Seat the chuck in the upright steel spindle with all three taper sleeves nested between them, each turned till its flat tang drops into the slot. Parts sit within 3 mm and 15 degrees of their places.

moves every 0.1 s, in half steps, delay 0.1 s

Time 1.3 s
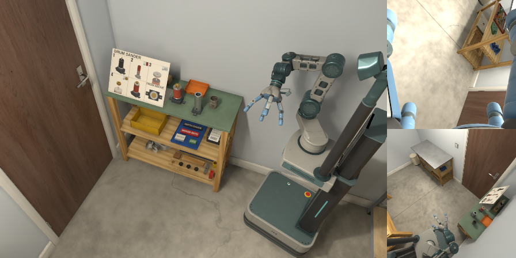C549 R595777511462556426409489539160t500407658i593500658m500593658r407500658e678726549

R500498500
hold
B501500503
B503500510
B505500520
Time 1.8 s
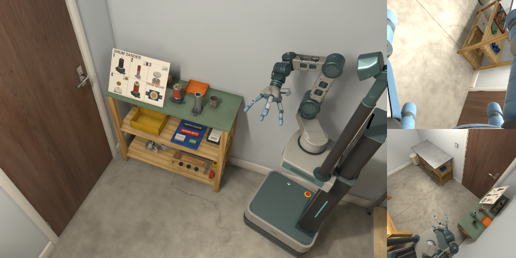C549 R595777511462556426408489539160t500407658i593500658m500593658r407500658e678726549

R499500499 B507500529
B510500537
B512501545
B514501552
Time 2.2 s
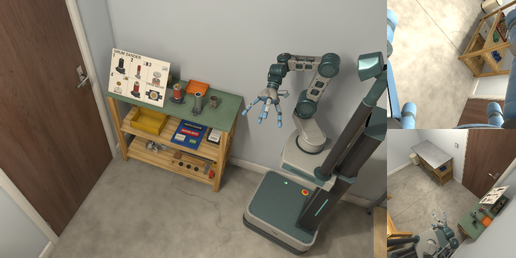C549 R592777505468556423406489531160t500407658i593500658m500593658r407500658e671726550

B516501557
B517501562
B518501567
R500500497 B520501572
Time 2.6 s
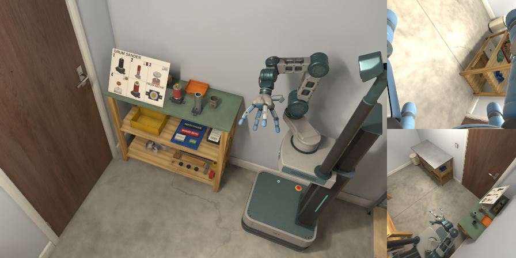C549 R587777492483556419402489514160t500407658i593500658m500593658r407500658e657726550

B521502575
B521502578
B521502578
B521502578
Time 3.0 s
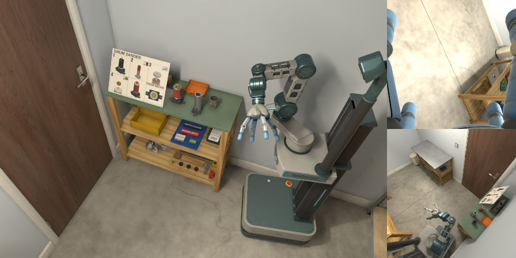C549 R583777473502556417401490490160t500407658i593500658m500593658r407500658e638726546

B521502578
B521502576
B521502573
B520502570
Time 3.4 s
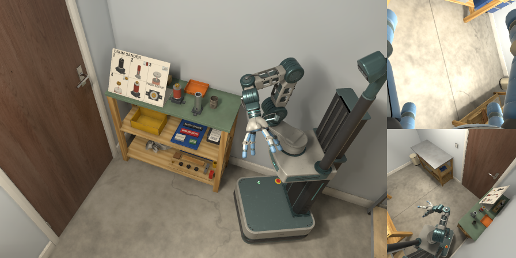C549 R585777453522556420406489466160t500407658i593500658m500593658r407500658e621726537

B518501566
B516501560
B515501556
B513501550
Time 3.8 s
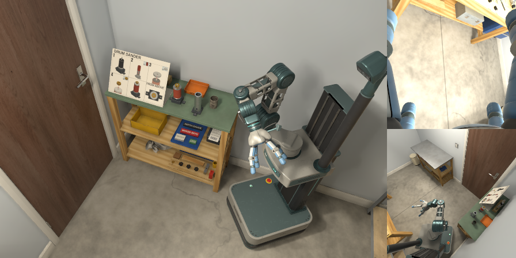C549 R590777437538556427415490448160t500407658i593500658m500593658r407500658e607726527

B511501542
B509501534
R500500503 B507501527
R499500501 B505501518
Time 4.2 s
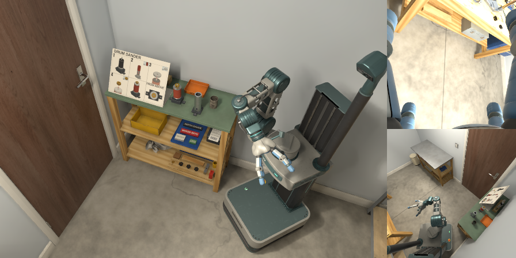C549 R596777427548556433423489437160t500407658i593500658m500593658r407500658e600726519

B503501509
R499498501 B502501502
B506501498
B512501495
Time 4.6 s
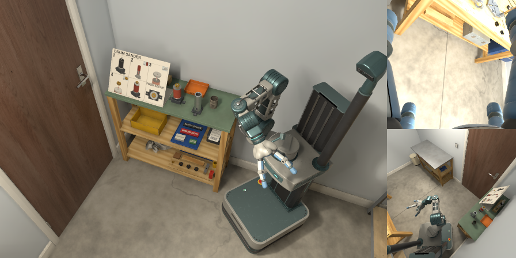C549 R597777425550556434426489434160t500407658i593500658m500593658r407500658e598726516

R497502497 B518500490
B525500486
B531500483
B536500480
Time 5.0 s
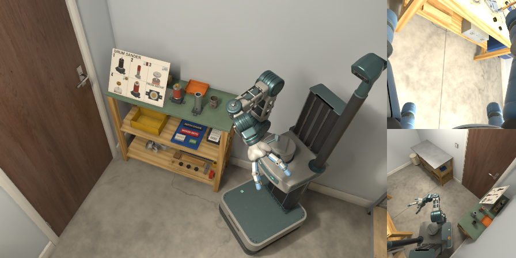C549 R589777422549556433424489435160t500407658i593500658m500593658r407500658e591726513

B542499476
R499500501 B547499475
B552498474
B556498472
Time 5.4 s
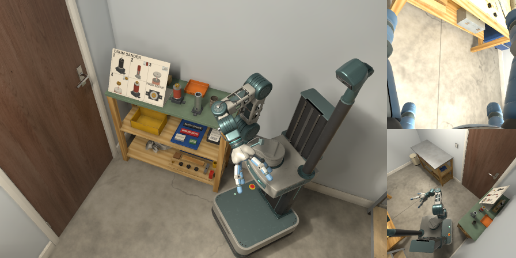C549 R568777417545556431421489440160t500407658i593500658m500593658r407500658e576726508

B560498472
B563498472
B566497470
B568497470
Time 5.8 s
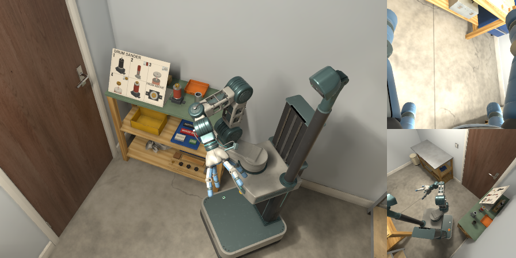C549 R537777411540556427416489446160t500407658i593500658m500593658r407500658e552726501

B569497471
B570497472
B571497472
B571497473
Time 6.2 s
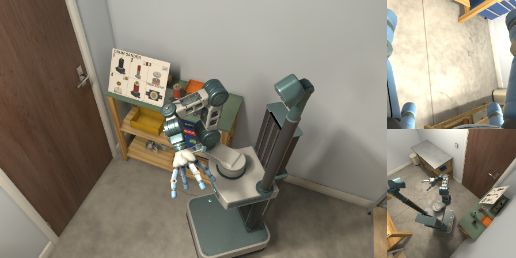C549 R501777409533556424412489454160t500407658i593500658m500593658r407500658e525726497

B570497473
B568498474
B566498475
B564498474
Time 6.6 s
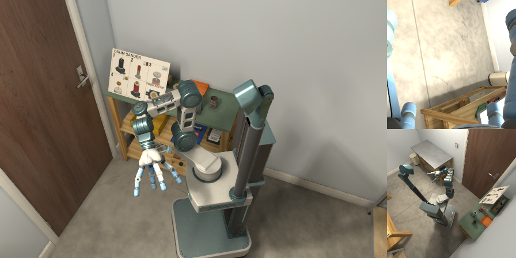C549 R464777408526556421408490462160t500407658i593500658m500593658r407500658e496726494

B561498475
B557498478
B553498480
B548499482
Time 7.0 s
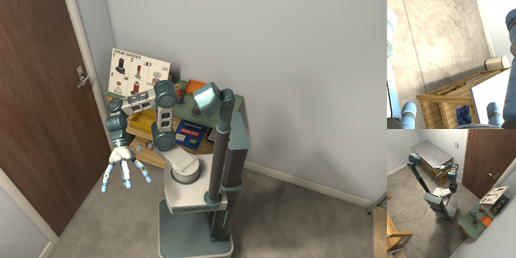C549 R432777411519556419405490470160t500407658i593500658m500593658r407500658e471726494

B543499484
B538499485
B533499486
B527499490
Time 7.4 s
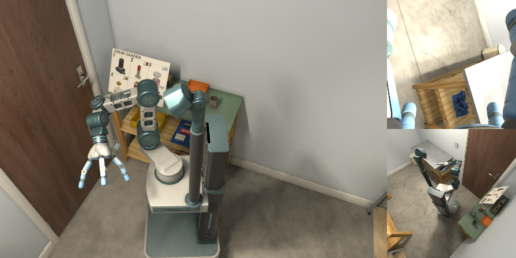C549 R409777415515556419404490475160t500407658i593500658m500593658r407500658e453726495

B521499493
B515499496
B508499497
B502499497
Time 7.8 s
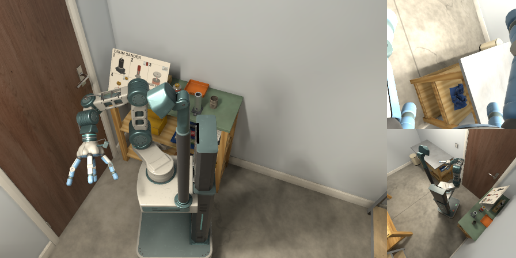C549 R398777417513556418403490478160t500407658i593500658m500593658r407500658e444726496

B501499494
B503499488
B506499482
B508499477
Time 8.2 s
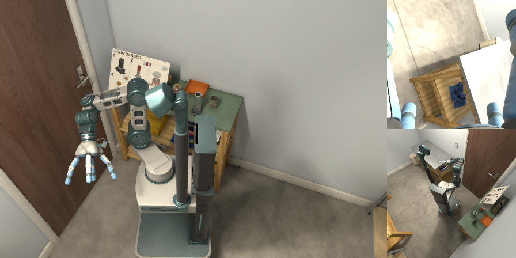C549 R397777418511556418403489480160t500407658i593500658m500593658r407500658e443726496

B510499473
B512499469
B514499464
B515499460
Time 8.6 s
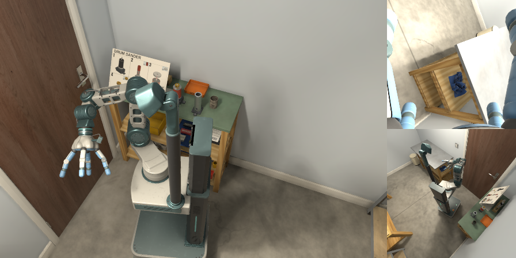C549 R388777426504556417401489488160t500407658i593500658m500593658r407500658e442726500

B517499455
B519499450
R499500501 B521498446
B522498442
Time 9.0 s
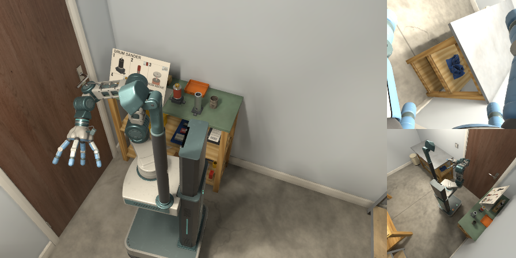C549 R376777440492556418401489503160t500407658i593500658m500593658r407500658e440726505

B524498440
B525498436
R499500501 B526498433
B527498431
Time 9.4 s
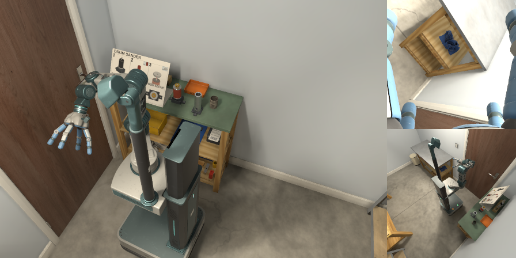C549 R363777463475556421403489523160t500407658i593500658m500593658r407500658e438726514

B527498428
B528498426
B529497424
B529497422
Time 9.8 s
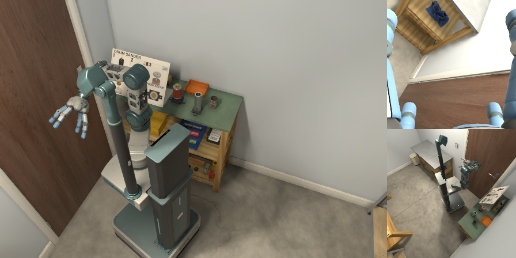C549 R353777492457556429411489545160t500407658i593500658m500593658r407500658e439726523

B530497422
B530497424
B530497423
B530497423
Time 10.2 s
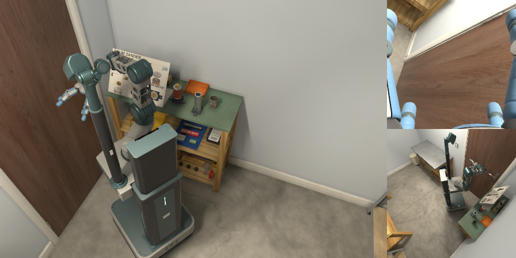C549 R351777525440556443426490567160t500407658i593500658m500593658r407500658e442726534

B529497424
B529498426
B528498428
B527498428
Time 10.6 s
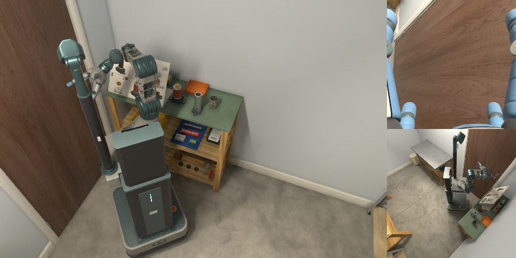C549 R358777557428556460445489583160t500407658i593500658m500593658r407500658e448726543

B527498429
B526498433
B525498436
B524498439
